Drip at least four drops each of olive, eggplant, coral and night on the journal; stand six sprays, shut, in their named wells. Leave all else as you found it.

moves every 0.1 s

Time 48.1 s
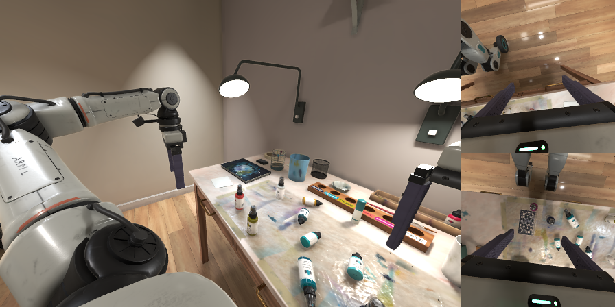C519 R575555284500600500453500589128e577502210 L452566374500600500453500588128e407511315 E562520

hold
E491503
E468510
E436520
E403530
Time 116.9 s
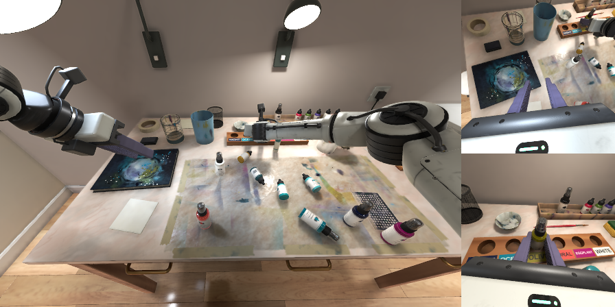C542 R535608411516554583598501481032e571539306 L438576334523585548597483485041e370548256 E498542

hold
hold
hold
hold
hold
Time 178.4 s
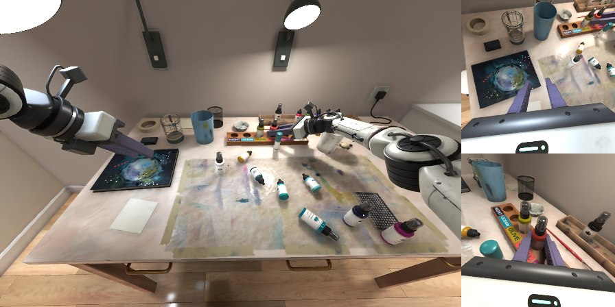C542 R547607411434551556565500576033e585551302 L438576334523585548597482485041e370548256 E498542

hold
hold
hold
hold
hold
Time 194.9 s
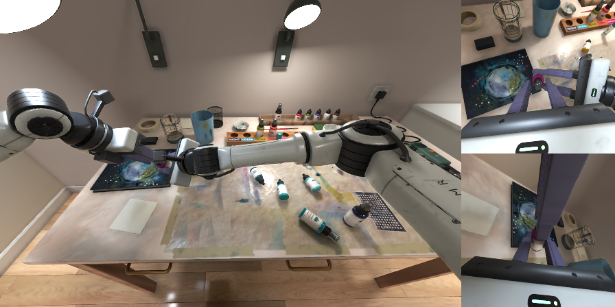C542 R441600347432555548517448584033e560546306 L441589340523585547597482485041e372553259 E498542

L502506504
hold
L500500500
L500500499500500501494
hold
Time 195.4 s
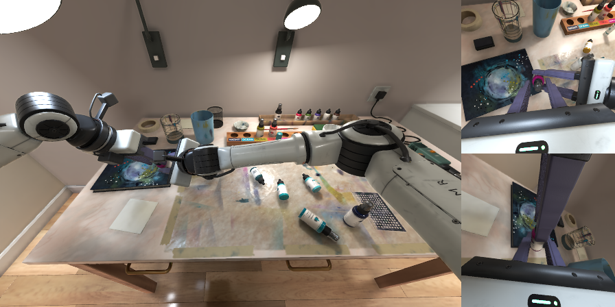C542 R441600347432555548517448584033e560546306 L441590340522585548597483485041e373554260 E498542

hold
hold
L500500500500500500494
hold
L500500500500500500494
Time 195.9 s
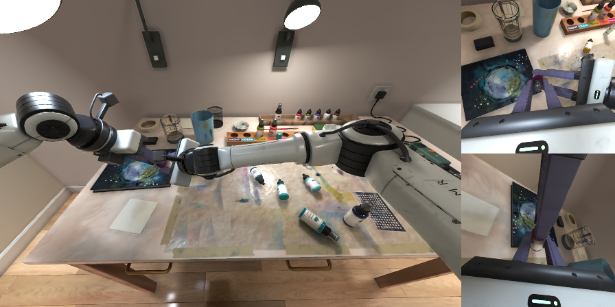C542 R441600347432555548517448584033e560546306 L441590340522585548597483485023e373554260 E498542

hold
L500500500500500500494
hold
L500500500499494496500
L500500500494477486500
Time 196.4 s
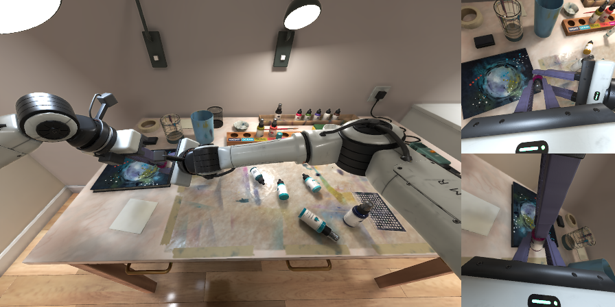C542 R441600347432556547516448584033e560546306 L441590340522585548597479493023e372554260 E498542

L500499501490460477500
L500500501488453474500
L500500500488452473500e501503500
L499500500488453474500
L499499500488454474500
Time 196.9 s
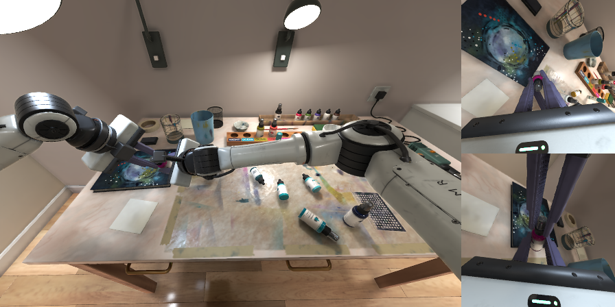C542 R441600347432555548517448584033e560547306 L441590340522585548548448571023e373556260 E498542

L499500500488453474500
L500500500488453474500
R501500500 L500500500488453474500
L500500500488453474500
L499500500487453474500
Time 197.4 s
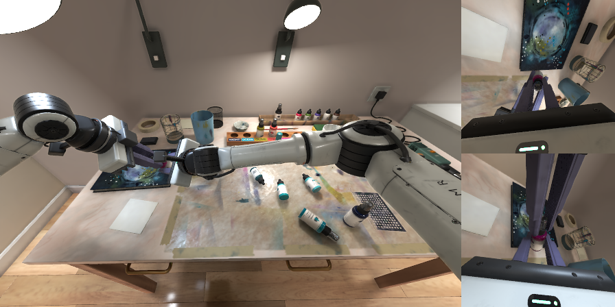C542 R441600347431555548517448584033e560547306 L441590340523585548442472576023e375561261 E498542

L499500500487454474500e502503502
L499500500488454474500
L500499500488453474500
L500499500487453474500
L500500500487454474500
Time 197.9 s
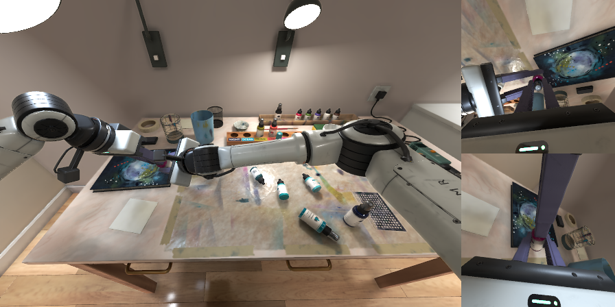C542 R441599347432555548517449584033e560546306 L441590340523585548403520511023e376563261 E498542

L499500500487454474500
L499500500487453474500
L500500500487453474500
L500500499487454474500
L500500499488454474500
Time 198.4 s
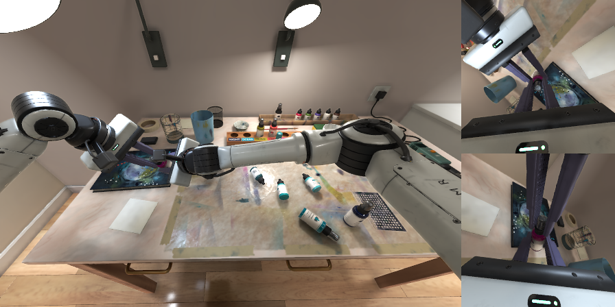C542 R441600347432555548517449584033e560546306 L441590340522585548451552430023e378568262 E498542

L500500500488454474500
L500500500487454474500
L500500500489459477500
L500500500494477487500
L500500500498493496500
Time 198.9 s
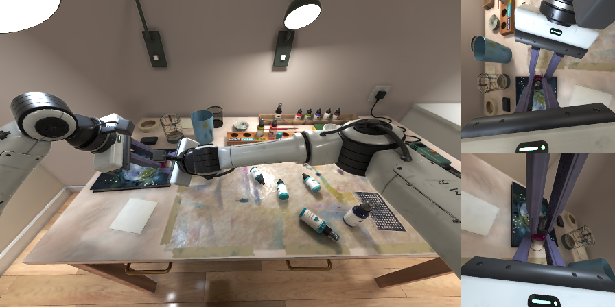C542 R441600347432555548517448584033e560546306 L441590340522585548522544413023e382574263 E498542

hold
hold
L500499500500500500510
L500500500500500500508
L500500500
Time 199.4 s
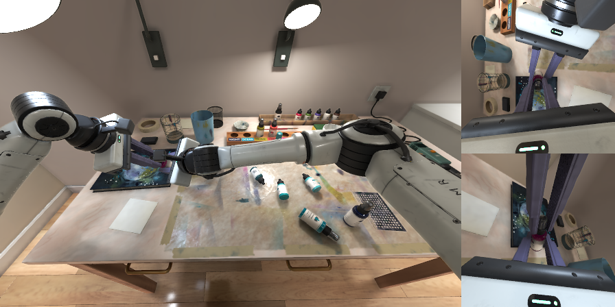C542 R441600347432555548517448584033e560546306 L441590340522585548523544413025e382574263 E498542

hold
hold
hold
L500500500501503502500
L500500500505520511500e494491498
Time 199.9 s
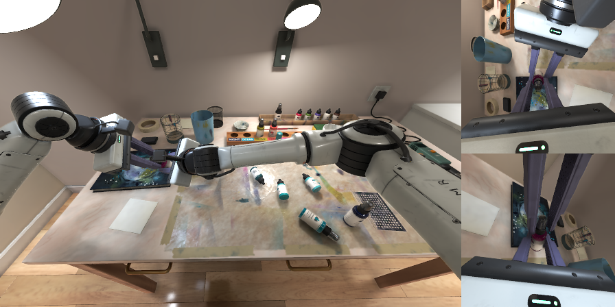C542 R441600347432555548517448584033e560546306 L441590340522585548516546412031e382574263 E498542

L500500500509537521500
L500500500512545525500
L500500499512547526500
L500500499512546526500
L500499500512546526500
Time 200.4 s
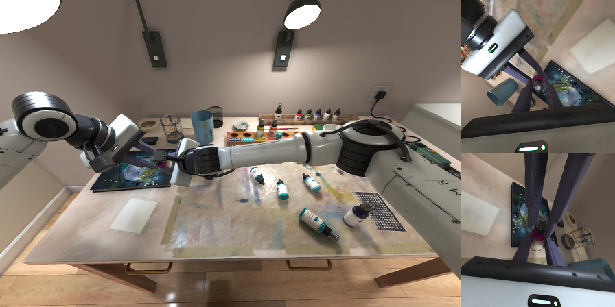C542 R441600347432555548517448584033e560546306 L441590340522585548428547449031e378567262 E498542

L500500500512547526500
L500500500512547526500
L500500500512546526500
L500500500513546526500
L500500500512547526500
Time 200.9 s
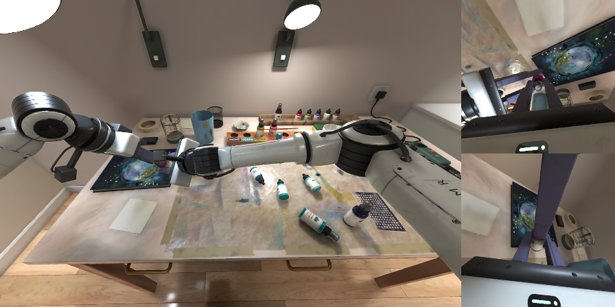C542 R441600347432555548517448584033e560546306 L441590340522585548407504537031e375563261 E498542

L500500500512547527500
L500500500513546526500
L500500500512546526500
L500499500512546526500
L500500500512547526500
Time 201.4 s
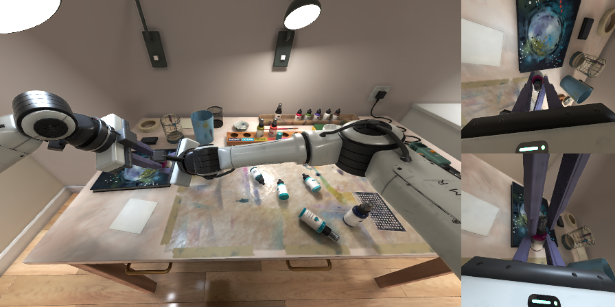C542 R441600347432555548517448584033e560546306 L441590340522585548478457587031e374559261 E498542

L500500500512547526500
L500500500513546526500
L500500500513546526500
L500500500512547526500
L500500500512547526500
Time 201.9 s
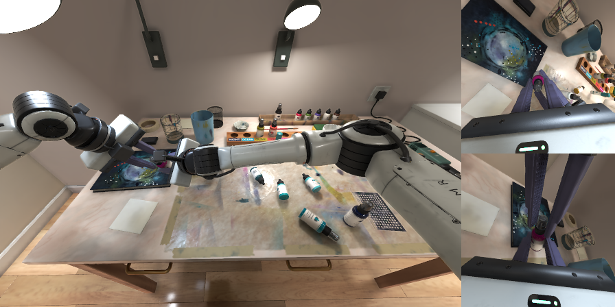C542 R441600347432555548517448584033e560546306 L441590340522585547571452552031e373556260 E498542

L500500500513546526500e497491498
L500500499513546526500
L500499500511543524500
L500500500507527515500
hold
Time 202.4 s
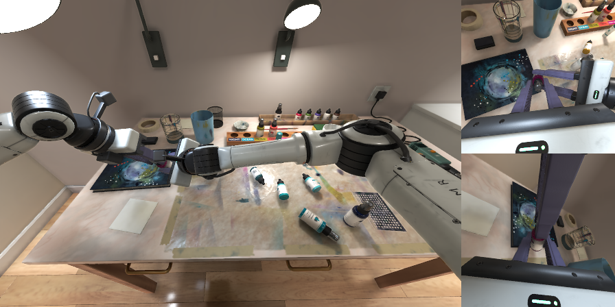C542 R441600347432555548517448584033e560546306 L441590340522585548597483485031e372553259 E498542

L500500500500501501500
L500500500500500500494
hold
hold
hold
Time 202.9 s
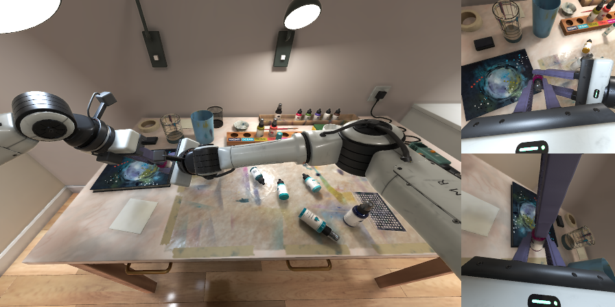C542 R441600347432555548517448584033e560546306 L441590340522585548597483485025e372553260 E498542

L500500500500500500494
hold
L500500500499497498500
L500500500495480489500
L500500500490463479494
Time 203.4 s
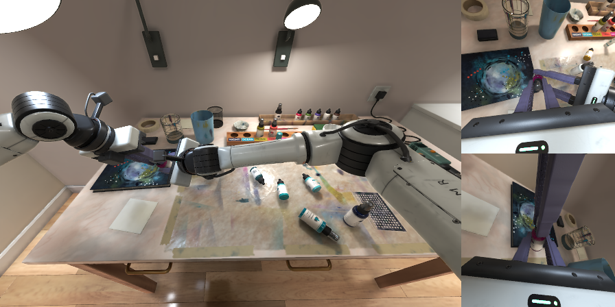C542 R441600347432555548517448584033e560546306 L441590340522585548596471506023e372553260 E498542

L500500500488455475500
L500500500488454474500
L500500500488454474500
L500499500487453474500
L500499500487453474500
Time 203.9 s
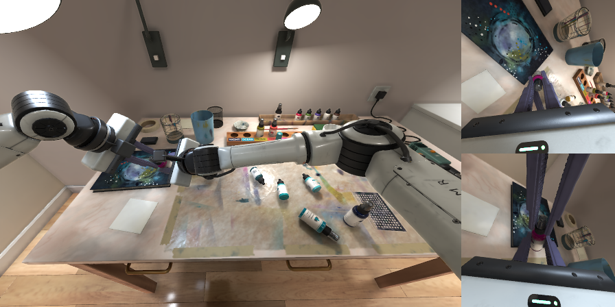C542 R441600347432555548517448584033e560546306 L441589340522585548532447579023e373556260 E498542

L500500500488453474500
L499500500488453474500
L499500500488454474500
L500500500488454474500e502503501
L500500500488453474500
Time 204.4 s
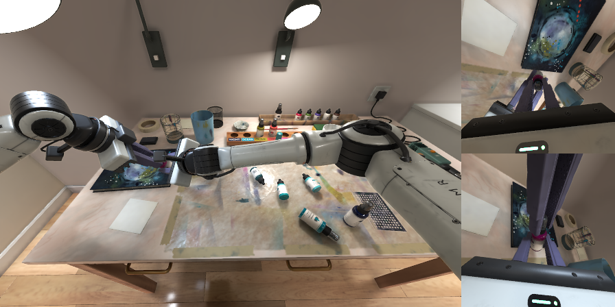C542 R441600347431555548517448584033e560546306 L441589340523585548437475574023e374559260 E498542

L500500500488453474500
L500500500487453474500
L499500500487454474500
L500500500488454475500
L499500500488453475500
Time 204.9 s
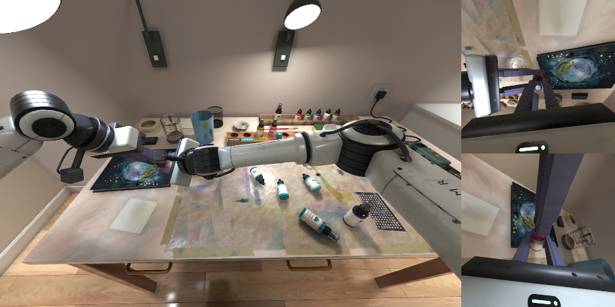C542 R441600347431555548517448584033e560546306 L441589340522585548404527497023e376563261 E498542

L500500500487453474500
L500500500487453474500
R500500500501500499500 L499500500488453474500
L499500500488454474500e504507501
L500500500487454474500
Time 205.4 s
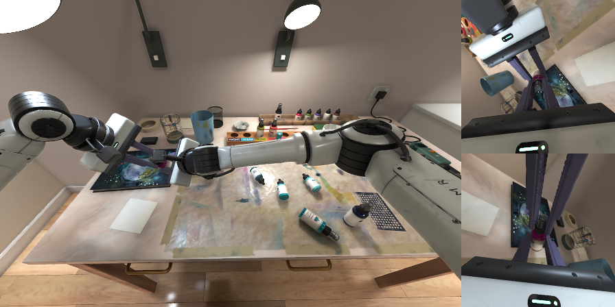C542 R441600347432555548517448584033e560546306 L441589340523585548465553423023e378568262 E498542

L500500500487453474500
L500500499488456476500
L499497498493473485500
L499495498
hold
